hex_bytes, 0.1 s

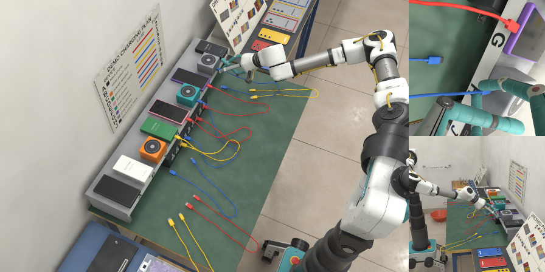R 66 1262 1174, -63 69 35, -57 -72 39, 36, tips 0 53 154, 8 4 198, -9 5 199. Base. Camera 1385, -1 83 55, 100 1 0

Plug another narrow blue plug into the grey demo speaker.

800800800800800800E01800800800800800800800800800800800800
